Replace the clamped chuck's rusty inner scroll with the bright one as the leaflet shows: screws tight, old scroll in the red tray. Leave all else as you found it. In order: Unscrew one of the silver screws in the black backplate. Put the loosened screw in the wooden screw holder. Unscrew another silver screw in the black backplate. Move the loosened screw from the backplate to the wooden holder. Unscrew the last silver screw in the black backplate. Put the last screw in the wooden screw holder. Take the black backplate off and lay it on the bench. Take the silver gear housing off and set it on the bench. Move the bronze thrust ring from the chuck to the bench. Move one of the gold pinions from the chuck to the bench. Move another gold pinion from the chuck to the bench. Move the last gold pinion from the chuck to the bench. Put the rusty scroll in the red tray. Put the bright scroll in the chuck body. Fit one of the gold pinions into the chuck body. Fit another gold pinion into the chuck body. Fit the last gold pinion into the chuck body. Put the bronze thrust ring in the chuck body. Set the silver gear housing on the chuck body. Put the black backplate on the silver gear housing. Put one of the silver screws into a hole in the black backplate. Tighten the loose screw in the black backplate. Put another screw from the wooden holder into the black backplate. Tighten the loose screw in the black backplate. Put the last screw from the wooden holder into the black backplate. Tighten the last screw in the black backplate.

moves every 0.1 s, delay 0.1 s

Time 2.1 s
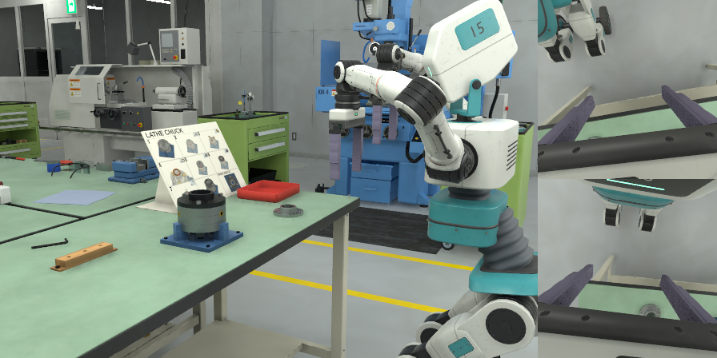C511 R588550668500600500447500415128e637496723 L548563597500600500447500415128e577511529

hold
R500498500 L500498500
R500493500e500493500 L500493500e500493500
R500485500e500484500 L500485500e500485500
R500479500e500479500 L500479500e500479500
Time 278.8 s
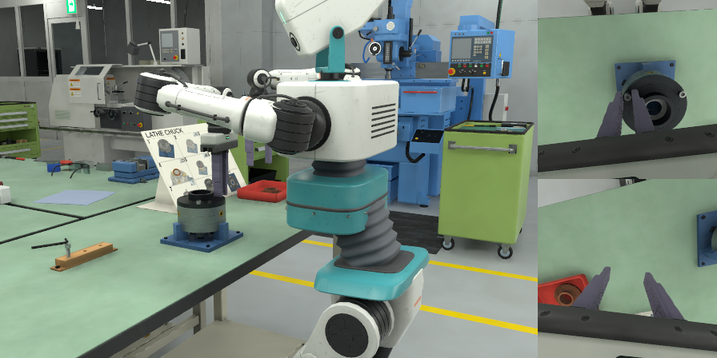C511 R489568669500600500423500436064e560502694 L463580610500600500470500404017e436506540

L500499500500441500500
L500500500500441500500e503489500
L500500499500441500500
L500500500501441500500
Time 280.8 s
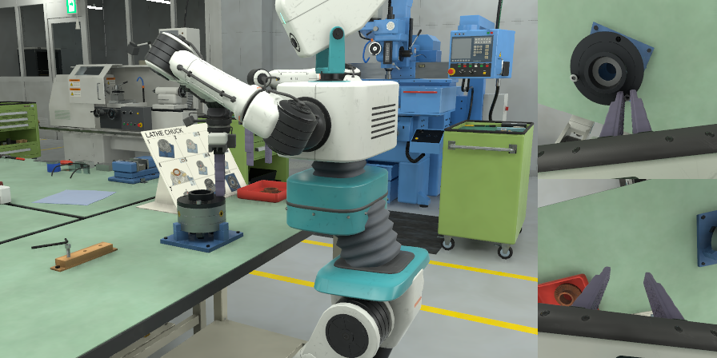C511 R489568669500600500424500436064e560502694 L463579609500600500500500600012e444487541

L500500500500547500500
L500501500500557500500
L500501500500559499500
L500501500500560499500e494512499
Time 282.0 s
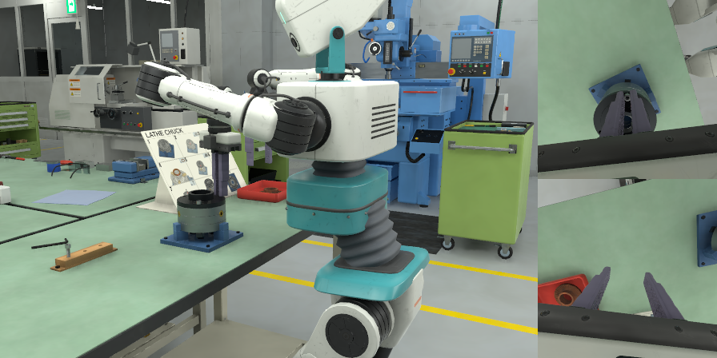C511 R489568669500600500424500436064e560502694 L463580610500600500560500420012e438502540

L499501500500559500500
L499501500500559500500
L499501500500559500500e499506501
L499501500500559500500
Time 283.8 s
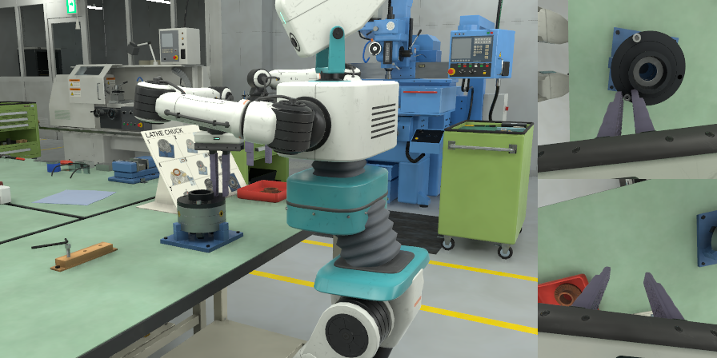C511 R489568669500600500424500436064e560502694 L463580610500600500402500522017e435511540

L500500500500450500500
L500500500500442500500e501492499
L500500500500441500500
L500499500500440500500
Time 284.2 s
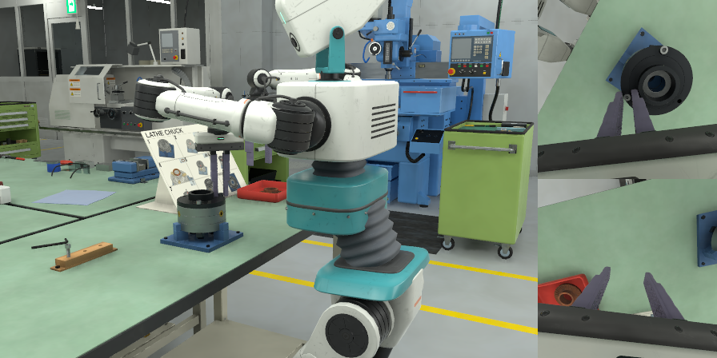C511 R489568669500600500424500436064e560502694 L463580610500600500407500464017e436509540

L500499500500441500500
L500500500500441500500
L500500500500440500500e502490499
L500500500500440500500
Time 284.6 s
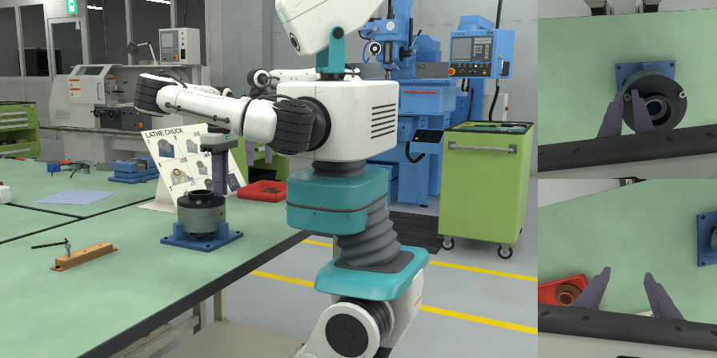C511 R489568669500600500424500436064e560502694 L463580610500600500470500405017e436507540

L500500500500441500500
L500500500500441500500
L500500500500441500500e503489500
L500500500500441500500
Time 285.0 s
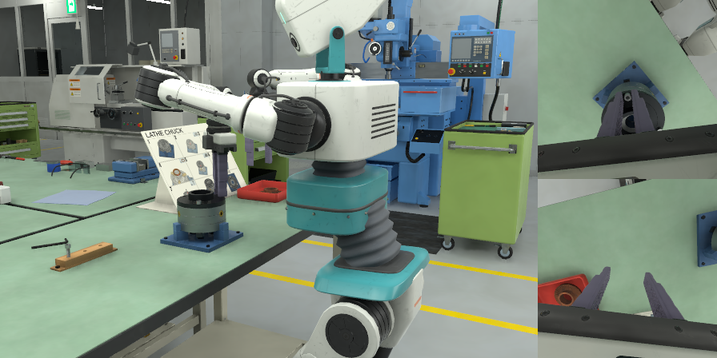C511 R489568669500600500423500436064e560502694 L463580610500600500556500417017e437503540

L500499500500441500500
L500500500500441500500
L500500500500441501500
L500500500500440501500e505486499
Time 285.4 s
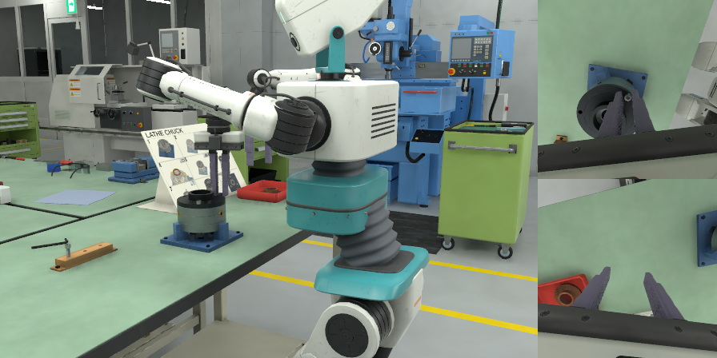C511 R489568669500600500424500436064e560502694 L463580610501600499600499492017e439499540

L501499500500440500500
L500499500500441500500
L500500500500441500500
L500500500500441500500
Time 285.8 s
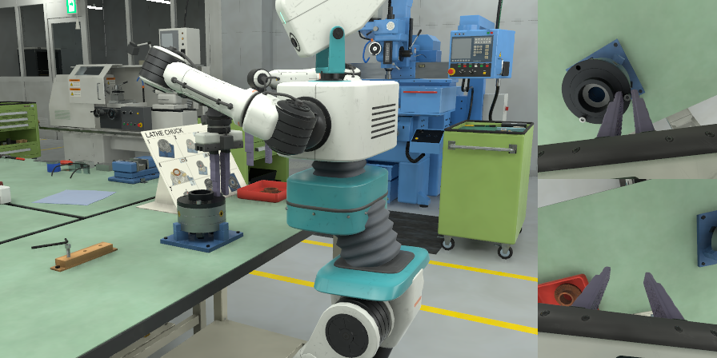C511 R489568669500600500424500436064e560502694 L463580610500600500568500573017e441493540

L500500500500445501483e509484502
L500500500500466501500
L500500500500488500500
hold
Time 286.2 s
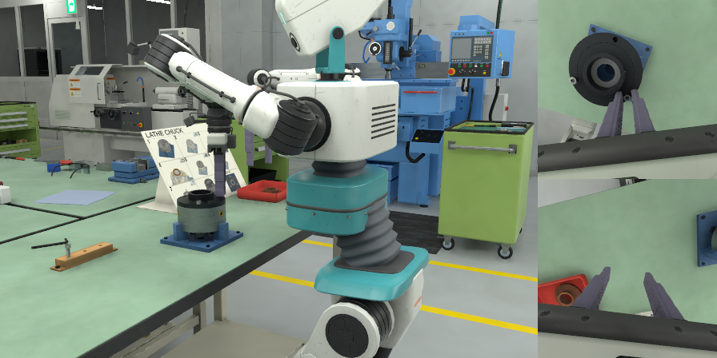C511 R489568670500600500423500436064e560502694 L463580610500600500500500600017e444488541

hold
hold
L499500500500504500500
L500500500500525500500
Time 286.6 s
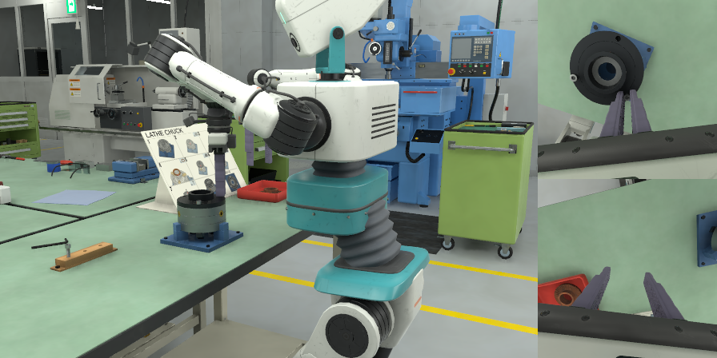C511 R489568669500600500424500436064e560502694 L463580609500600500500500600012e444488541

L500500500500547500500
L500500500500557500500
L500500500500559500500
L500500500500559500500
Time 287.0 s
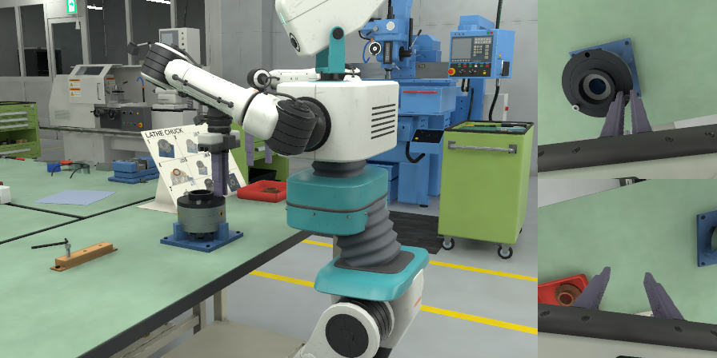C511 R489568669500600500424500436064e560502694 L463580609500600500564500577012e441492540

L500500500500559500500e495511499
L500500500500559499500
L500500500500560499500
L500500500500560500500e497509500
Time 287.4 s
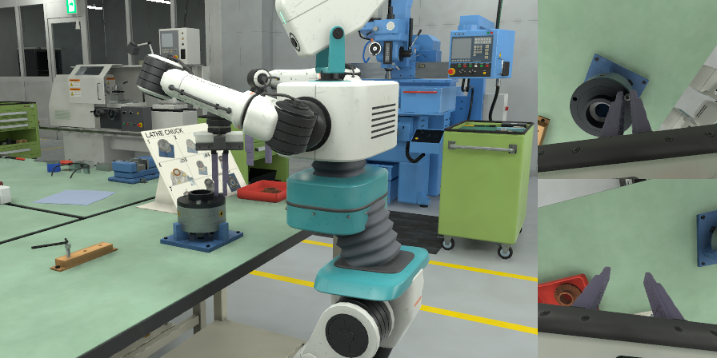C511 R489568670500600500423500436064e560502694 L463580609500600500600500498012e439498540

L500500500500559500500
L500500500500559500500
L500500500500559500500
L500500500500559500500e498507500
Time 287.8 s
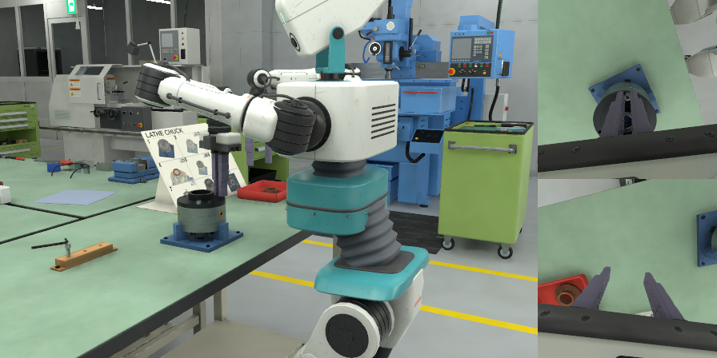C511 R489568670500600500423500436064e560502694 L463580609500600500561500420012e437502540

L500500500500560500500
L500500500500560500500
L500500500500559500500
L500500500499559500500
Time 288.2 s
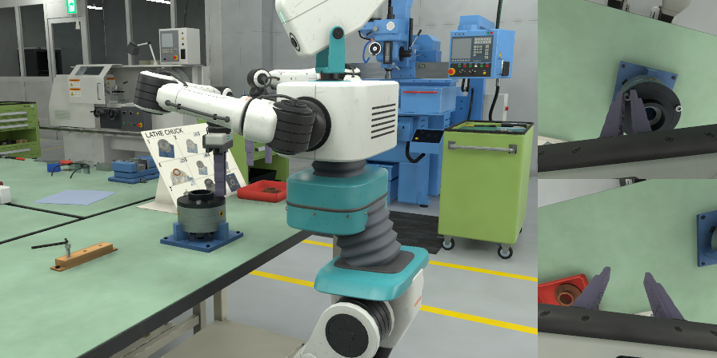C511 R488568670500600500423500436064e560502694 L463580609500600500475500403012e436506539

L500500500499559500500e499505500
L500500500500559500500
L500500500500559500500
L500500500500560500500
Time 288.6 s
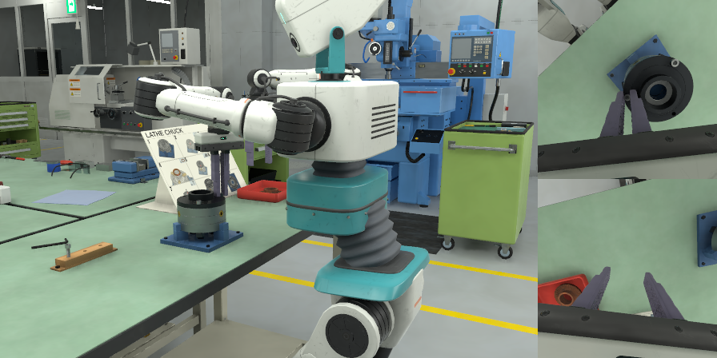C511 R489568670500600500423500436064e560502694 L463580609500600500409500458012e436509539

L500500500500556500510
L500501500500535500504e500501500
L500501500500513500500
hold
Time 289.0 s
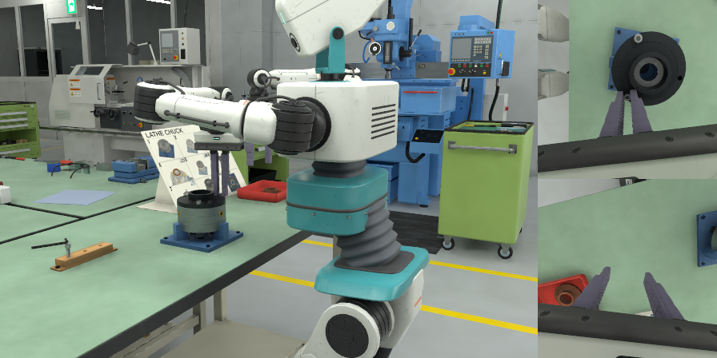C511 R489568669500600500424500436064e560502693 L463580610500600500402500521016e435511539

hold
L500500500
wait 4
L500491500500499500500
L498483499500497500500
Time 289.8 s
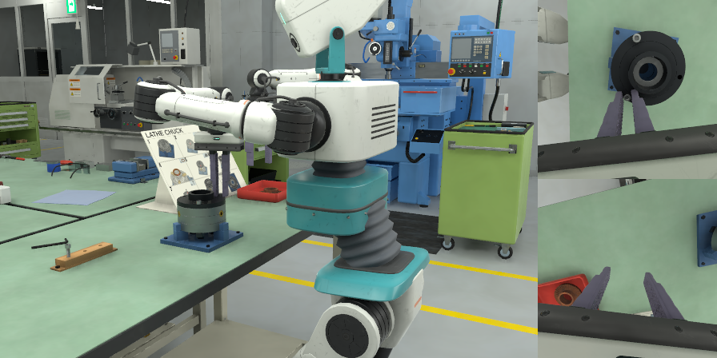C511 R489568669500600500424500436064e560502694 L463580609500600500402500522017e435511539

L488481492500486500500
L475483484500473500500
L461489474500464500500
L452496468500459500507
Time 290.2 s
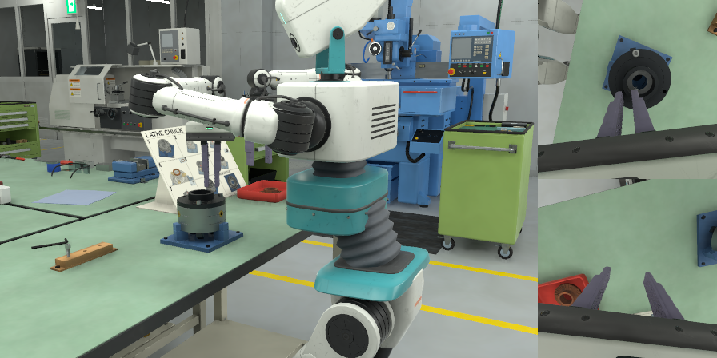C511 R489568670500600500424500436064e560502694 L456572605500600501400500493017e434508534

L448500465500457500500
L447500465499457500500e497498461
L448500465499457500500
L448500466500457501500
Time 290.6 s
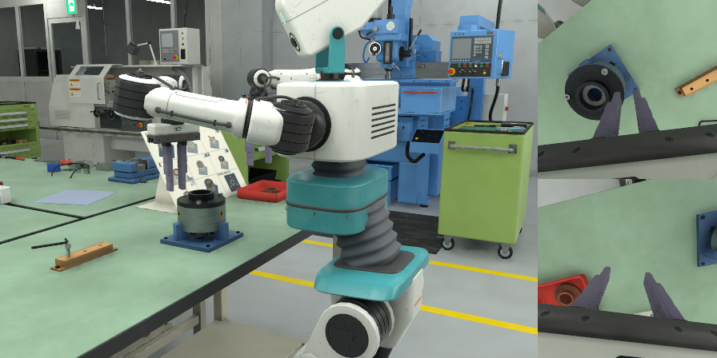C511 R488568669500600500424500436064e560502694 L430571588500600500431501428024e432507512

L447501465500457501500
L447500465499457500500
L448500466499457500500
L448500466500457501500
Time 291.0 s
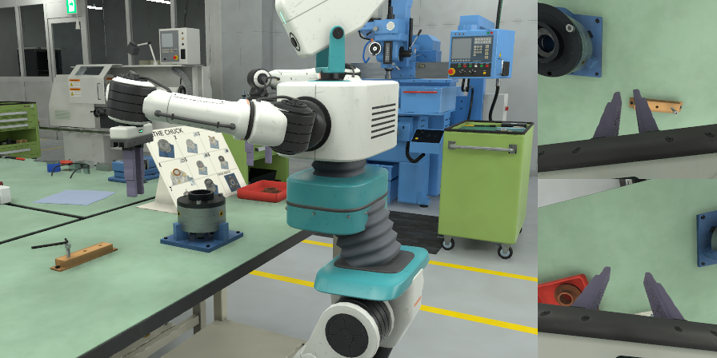C511 R489568669500600500423500436064e560502694 L410572574500600500481500402024e432509503

L448500465500457501500e502499490
L448502465499457500500e501498498
L450508468499457501500
L455519472500457501500
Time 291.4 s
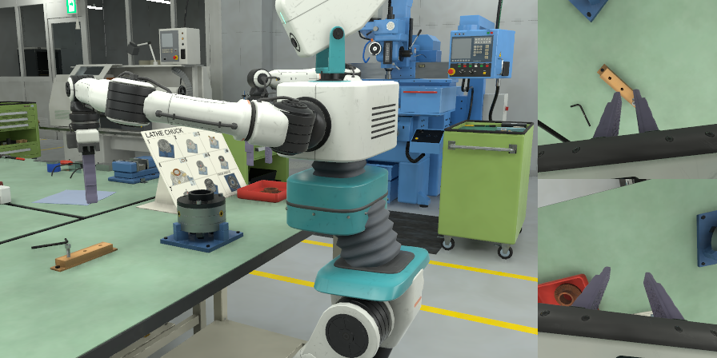C511 R489568669500600500423500436064e560502694 L387572559501600500546499411024e433509500

L471535481500460501500
L487546492499465501500
L496543499499479501500
L499532501500493501500
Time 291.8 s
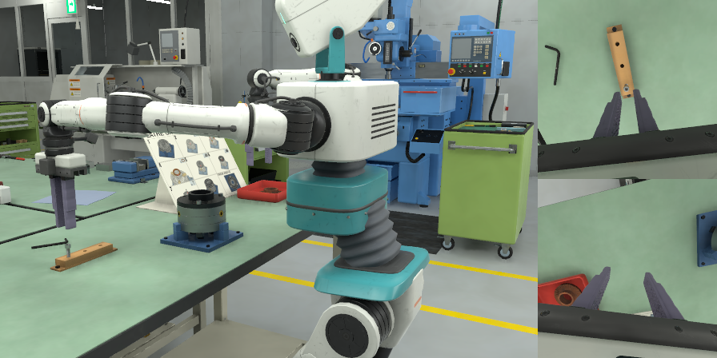C511 R489568669500600500424500436064e560502694 L377588552501600499586499449024e432515501

L500518500
L500506500
hold
hold
hold
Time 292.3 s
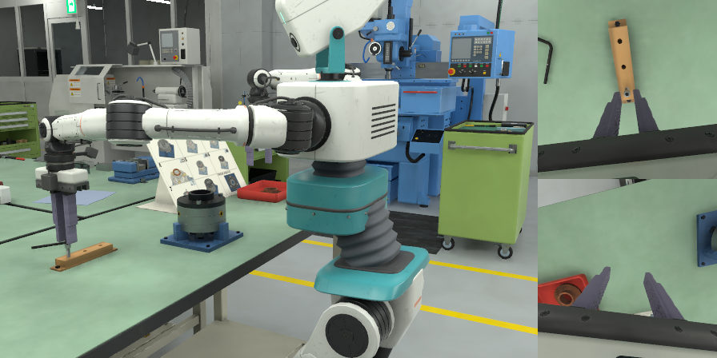C511 R489568669500600500424500436064e560502694 L376594552500600500587500451024e431519502

L500506501
L501512501
L501511500
L500506500
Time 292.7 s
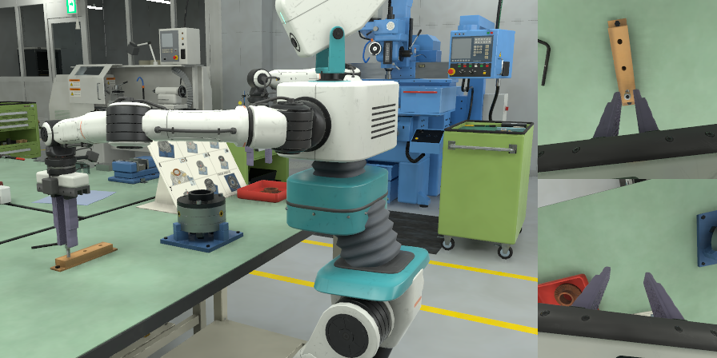C511 R489568669500600500424500436064e560502694 L377598552500600500587500451024e431520502

hold
hold
L500500500500500500476
hold
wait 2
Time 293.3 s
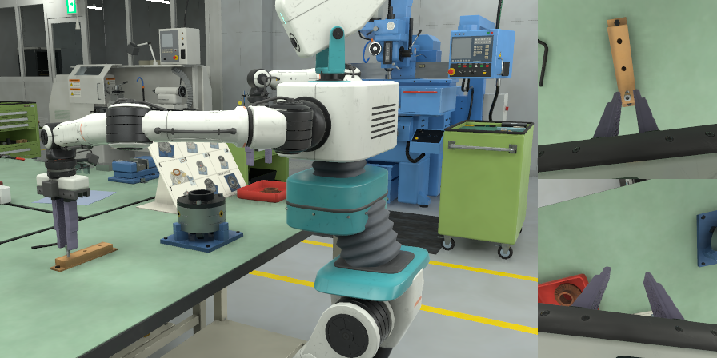C511 R489568669500600500424500436064e560502694 L376599552500600500587500451024e431521502

hold
hold
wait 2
L500493500
L500483500
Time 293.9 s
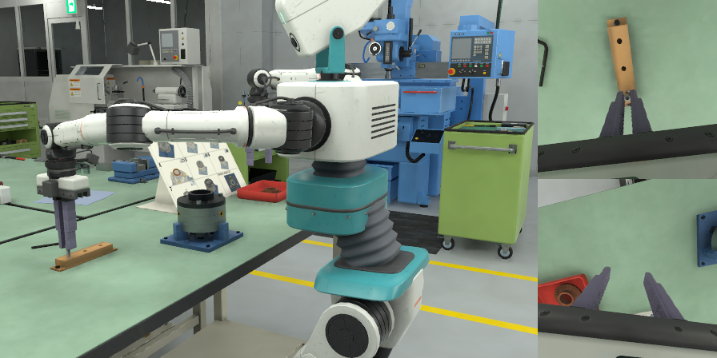C511 R489568669500600500423500436064e560502694 L376598552500600500587500451012e431521502

L501470500
L501461500500497500500
L500455501500486500500
L501453502500473500500
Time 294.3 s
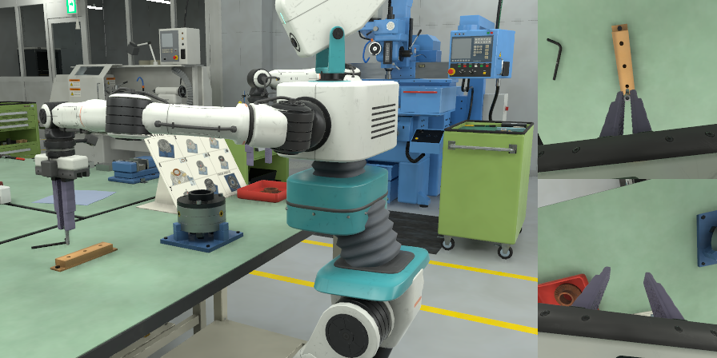C511 R489568669500600500423500436064e560502694 L377584552500600500589500455012e432516501

L507455506500462500500e502477504
L513460512499456500500e504477505
L521470519499453500500
L527481525500452500500
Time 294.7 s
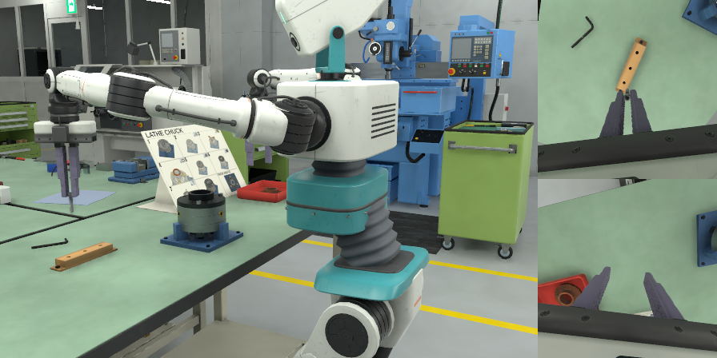C511 R489568669500600500423500436064e560502694 L381566556500600500599500513012e433507502

L531490528500453500500
L532496530501453499500
L533499531501452499500
L533500531500452500500e502490512
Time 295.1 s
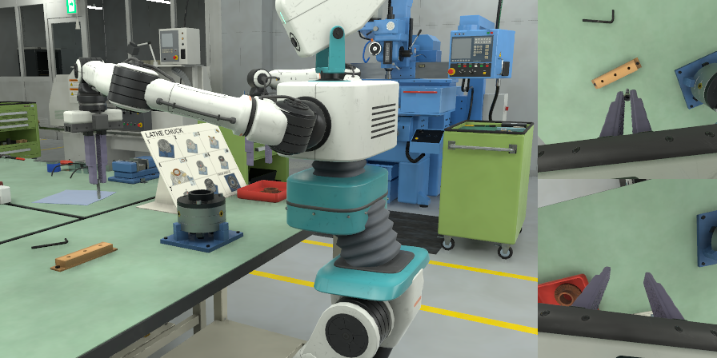C511 R489568669500600500424500436064e560502694 L394562568500600500567500575012e433503505

L533500531500452500500
L533500531500452500500
L533501530500453499500
L533500530501453500500
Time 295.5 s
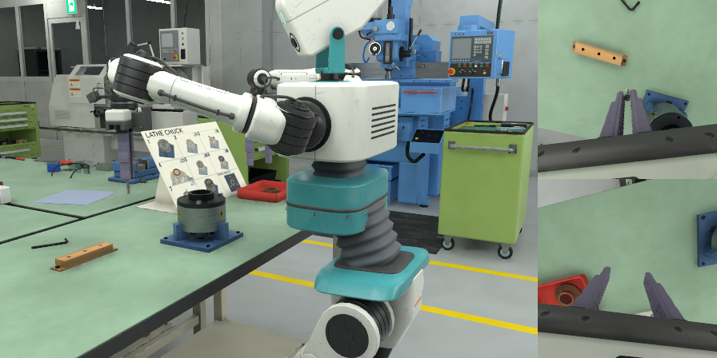C511 R489568669500600500424500436064e560502693 L409562582500600499501501600012e434498511

L533500530501452500500
L533500530500452500500e506487523
L532500530500452500500e508485526
L533499531500452500500
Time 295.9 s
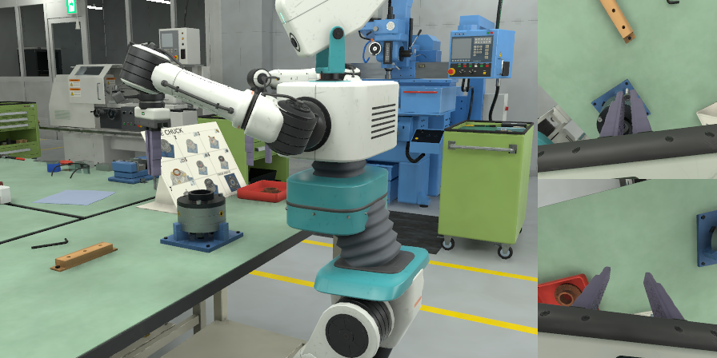C511 R488568669500600500424500436064e560502693 L423562595500600500435500576012e436494520

L533500530501453499500
L530502528501455500500
L521509519500466500500e518478522
L511516509500477499500e530462521
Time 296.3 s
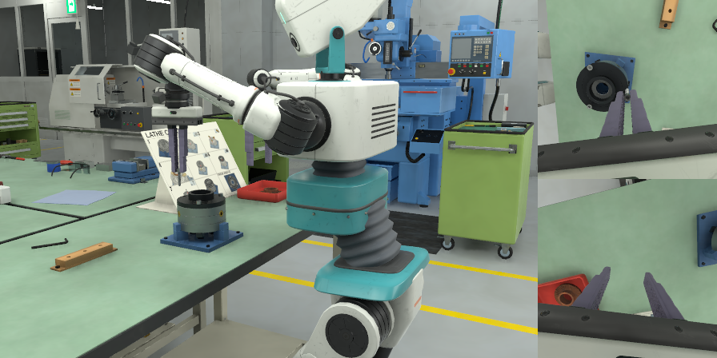C511 R489568669500600500424500436064e560502694 L437564608499600499401500514012e443485534

L502513503501485499500e529466516
L499505501501493500500e515483507
L499501500
hold
